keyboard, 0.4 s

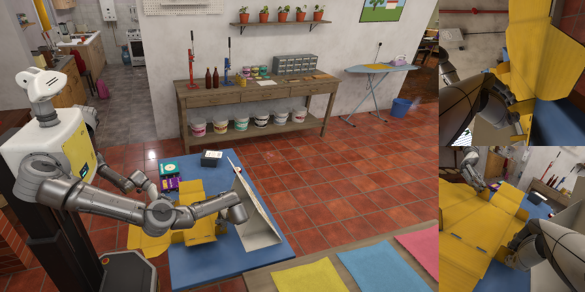R 8 987 792, -16 99 -4, -22 0 97, 2, tips 17 40 134, 25 58 136, 7 58 136, -11 60 131. L -265 984 953, 83 53 19, -22 0 97, 12, tips 16 -35 134, 25 -63 135, 7 -63 135, -11 -60 131. Base. Camera 1821, 0 54 84, 100 0 0

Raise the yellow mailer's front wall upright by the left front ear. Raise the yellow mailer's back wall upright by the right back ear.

R> x2 thumb 2 24 -11 index -3 -13 -7 middle -1 -5 -4 ring 0 -7 0 L> d1 x12 thumb 2 -4 0 index 0 6 0 middle 0 7 0 ring 0 3 0
